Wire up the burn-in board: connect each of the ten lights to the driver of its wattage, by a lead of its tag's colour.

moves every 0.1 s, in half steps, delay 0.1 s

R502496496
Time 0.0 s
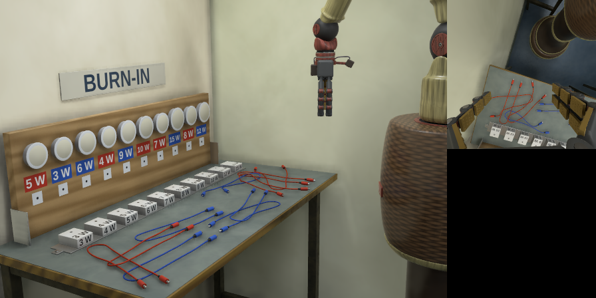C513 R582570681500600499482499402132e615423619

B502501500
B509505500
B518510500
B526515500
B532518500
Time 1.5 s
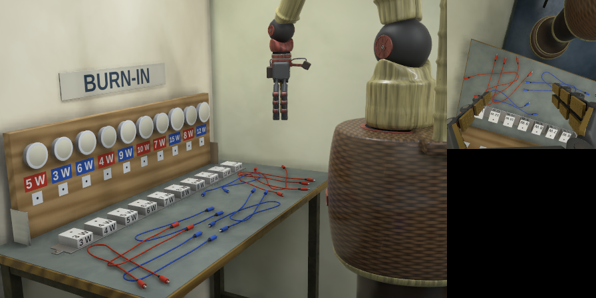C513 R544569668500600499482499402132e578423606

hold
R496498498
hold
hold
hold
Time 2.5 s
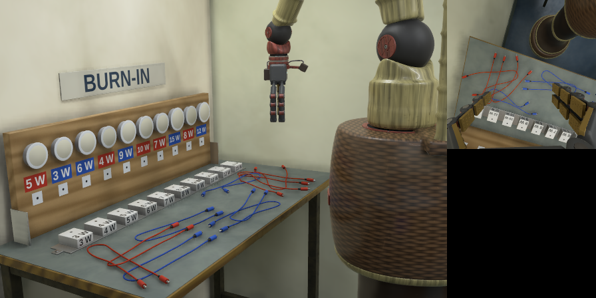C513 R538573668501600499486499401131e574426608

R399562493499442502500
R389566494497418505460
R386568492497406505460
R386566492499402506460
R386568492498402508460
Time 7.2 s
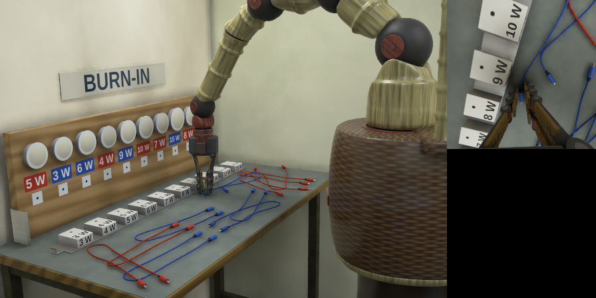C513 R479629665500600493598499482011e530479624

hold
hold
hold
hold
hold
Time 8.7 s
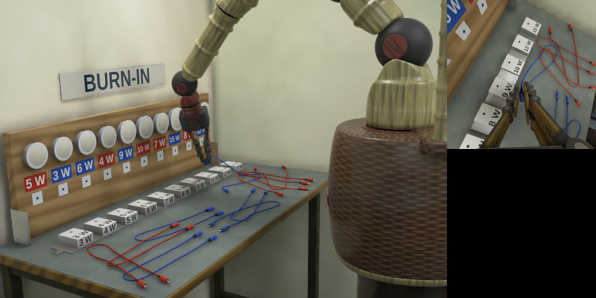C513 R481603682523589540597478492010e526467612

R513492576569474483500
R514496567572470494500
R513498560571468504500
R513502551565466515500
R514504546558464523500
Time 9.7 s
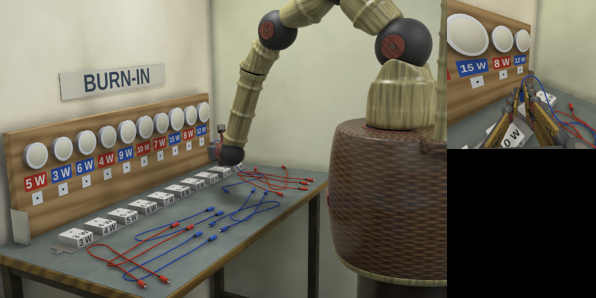C513 R487608714473513595596497528010e539504618

R510538533
R504528514
R503514504
hold
Re535540462
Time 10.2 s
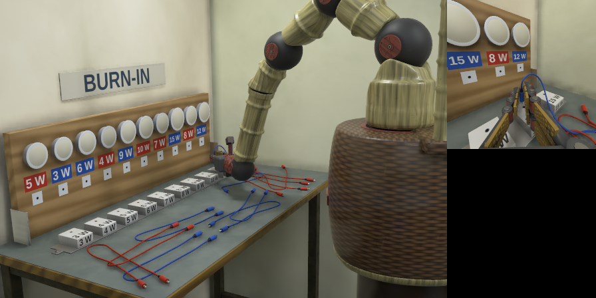C513 R488615719468509594595500532010e542513622

Re535540460
hold
hold
Re535540460
R501496498
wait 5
R503500499
R506504501501500498500
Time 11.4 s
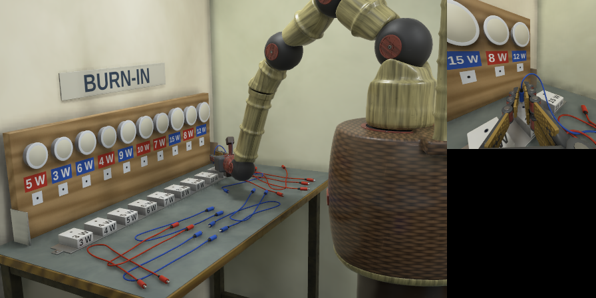C513 R488615719468509594595500532010e542514622

R506506501
R504506500501498498500
R503506499
R504508497
R503508495
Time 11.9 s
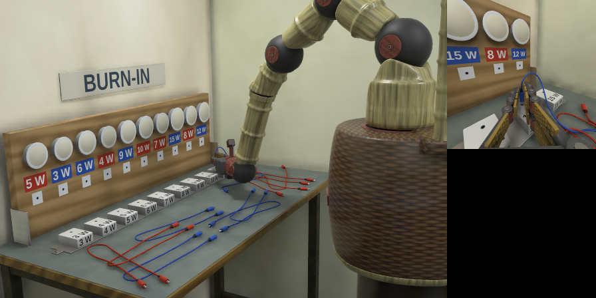C513 R489618720467509594594498533010e542516623

R503510495
R504518493498500499500
R505524491496500498500
R507526492495500497500
R508522490
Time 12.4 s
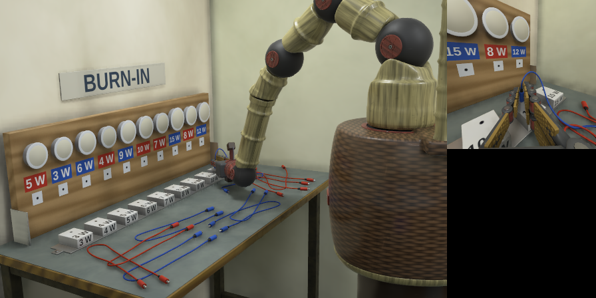C513 R489620720467507594594498533010e542520623

R508522490492500498500
hold
hold
R504508493495500497500
R502494496496500498500
R502492496
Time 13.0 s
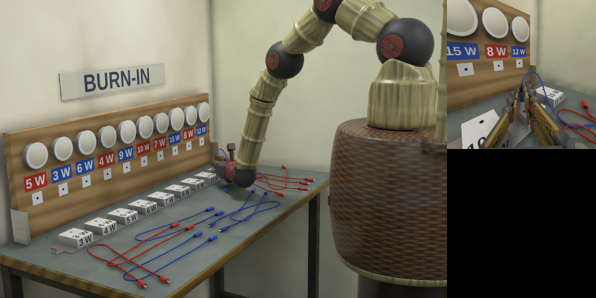C513 R489620720468507594595498533010e542520623

R502492496
hold
hold
hold
R502494496502500501510
hold
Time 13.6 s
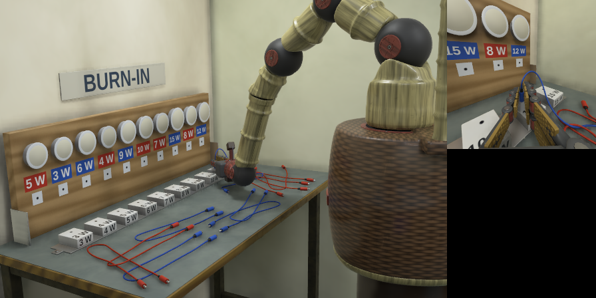C513 R489620720468509594595498533010e542518623

hold
R502496496
hold
hold
hold
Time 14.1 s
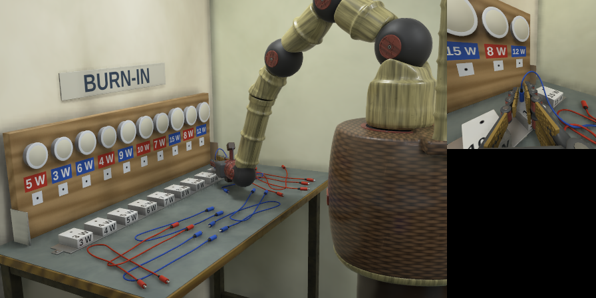C513 R489620720468508594595498533017e542518623

hold
hold
hold
R507494483
R512490466
R519482440497504494500
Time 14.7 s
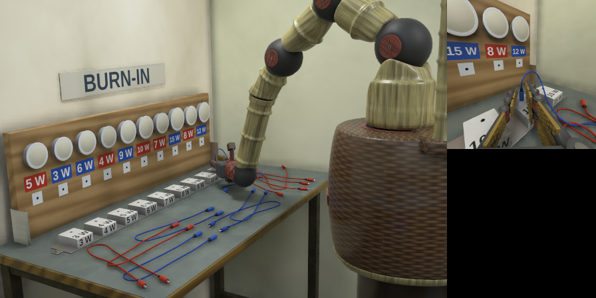C513 R490620717468509594595498533020e542517622

R522466426493512485506
R518442434484524466500
R509426455472536451500
R506424469461540442500
R510440469451538444500
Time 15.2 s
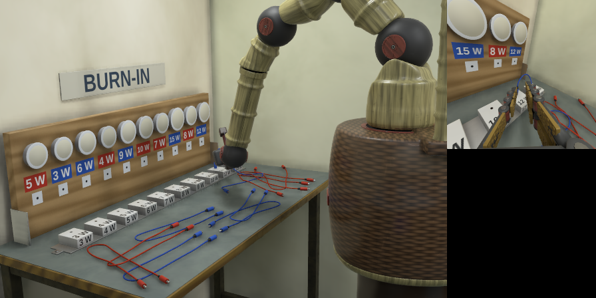C513 R494608704490528596596476517020e536496613

R521456466444534449500
R528470461438530455500
R541486454431524460500
R551498448422518471500
R560506444417514482500
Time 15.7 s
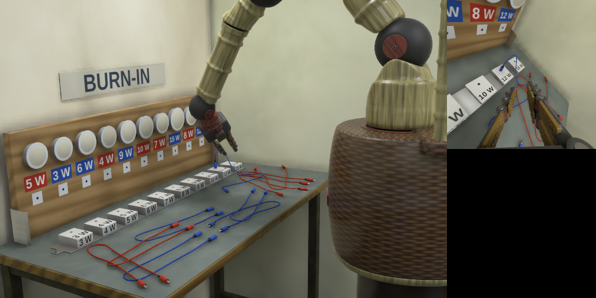C513 R501601694531567567582446516026e529470611

R570510438415508497500
R578514433421502511500
R584516430434498525500
R585518428446494532500
R584524425461494533500
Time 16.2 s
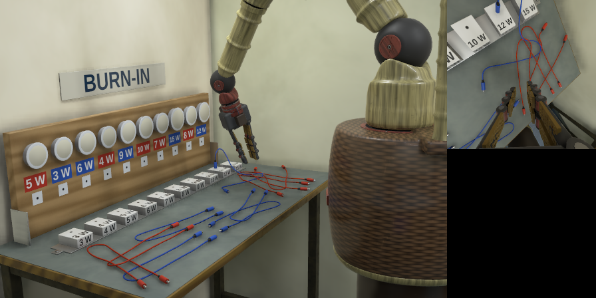C513 R521606676524597509585475546026e546453624

R582532424474494531500
R576546428485496524500
R562552441492496514500
R541552459
R522542476497500501500
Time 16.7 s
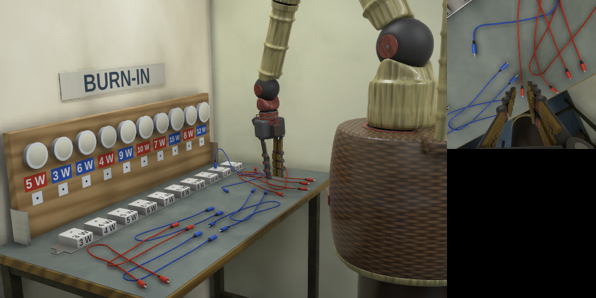C513 R538618660507600496586496551026e557452628

R509526491
R505512496
hold
hold
hold
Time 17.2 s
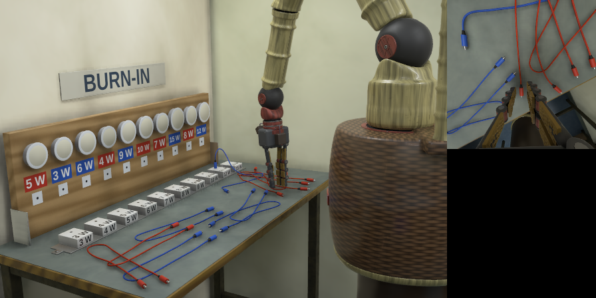C513 R539622659507600495586497551026e557455630

hold
hold
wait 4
R504510497502500501493
R504524497
R504532497
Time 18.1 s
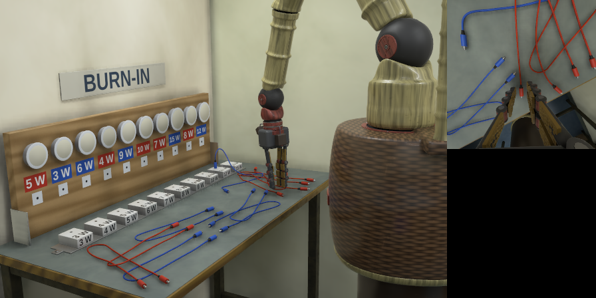C513 R540623659507600496586496551026e556455630

R503528499
R503518499
R504508497
R501502498
hold
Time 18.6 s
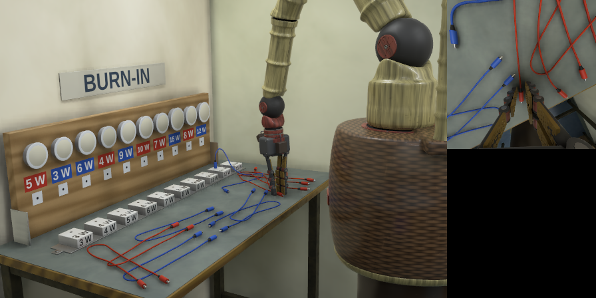C513 R540629659506600496586497551019e555460633

hold
R503502499500502500481
hold
R501504498
R501504498501500498500
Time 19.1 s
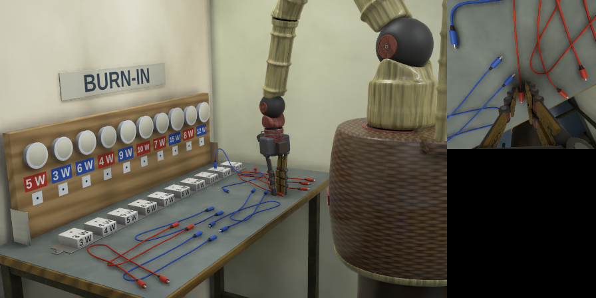C513 R540629659506600496586497550019e555461633

hold
hold
hold
hold
hold
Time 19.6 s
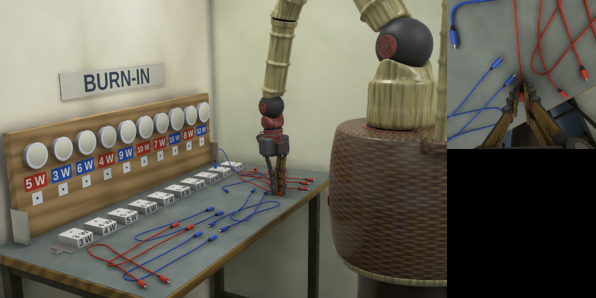C513 R539629659506600496586497550010e555461633

hold
hold
hold
R503484499
R501462498
R495428502503500499500
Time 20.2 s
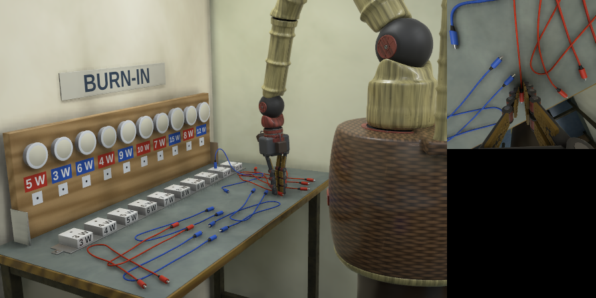C513 R540626660507600496586496550010e556458632

R486402504504500493500
R462394520509502484500
R438406534514506474500
R419432547523506467500
R410456556534506466500
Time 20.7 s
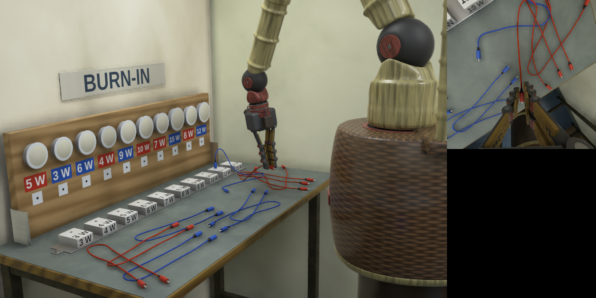C513 R531605665519598504586482547010e553447622

R408478557550504471500
R407488554565500476500
R413494546578494490500
R419496544586488506500
R431500538583482523500
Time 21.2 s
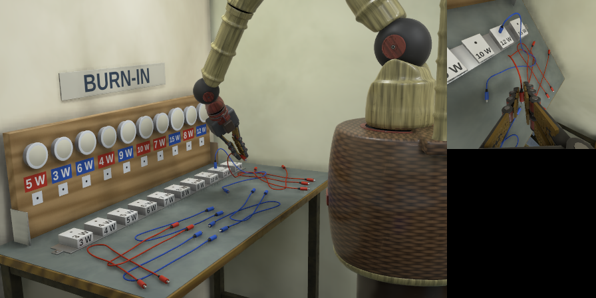C513 R506602680535575555580445524010e530461608

R441500536579478534500
R450502534571472546500
R453504531562466552500
R454508530554460559500
R452512538548456567500
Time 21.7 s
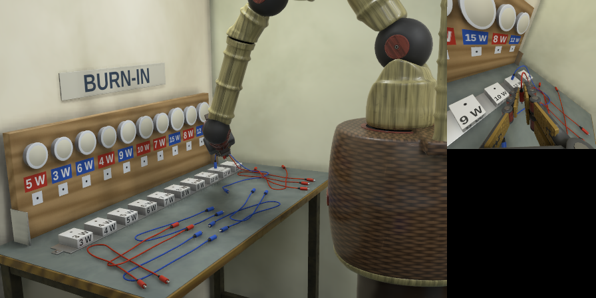C513 R492603690495536593593468517010e531481603

R447520542537454566500
R442530543524462552500
R448538537514474533500
R463538525507488517500
R483534511
